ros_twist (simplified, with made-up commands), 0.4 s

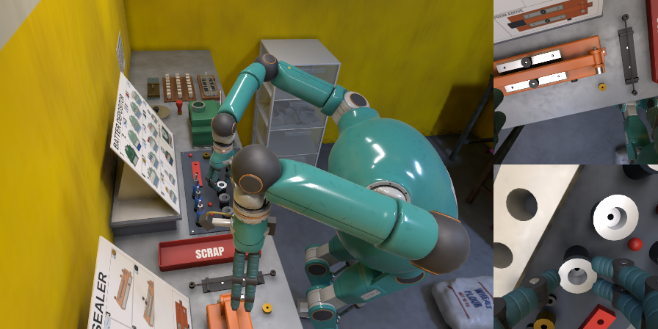R 499 -29 51, 1 -1 -100, 64 77 0, 27, tips 0 -22 145, 12 22 146, -12 22 146. L 394 464 301, 0 0 -100, 0 -100 0, 126, tips 0 75 145, 12 -74 147, -12 -74 147. Base. Camera 397 858 862, 2 -78 -63, -99 -8 7

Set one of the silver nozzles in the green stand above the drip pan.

right_twist: {linear: {x: -0.001, y: -0.003, z: 0.105}, angular: {x: 0.00, y: 0.00, z: 0.01}}
right_gripper: {position: 0.012}
right_thumb: {thumb_x: 0.000, thumb_y: 0.000, thumb_z: 0.000}
right_index: {index_x: 0.000, index_y: 0.000, index_z: 0.000}
right_middle: {middle_x: 0.000, middle_y: 0.000, middle_z: 0.000}
left_twist: {linear: {x: 0.000, y: 0.000, z: 0.000}, angular: {x: 0.00, y: 0.00, z: 0.00}}
left_gripper: {position: 0.126}
left_thumb: {thumb_x: 0.000, thumb_y: 0.000, thumb_z: 0.000}
left_index: {index_x: 0.000, index_y: 0.000, index_z: 0.000}
left_middle: {middle_x: 0.000, middle_y: 0.000, middle_z: 0.000}
cmd_vel: {linear: {x: 0.000, y: 0.000}, angular: {z: 0.000}}
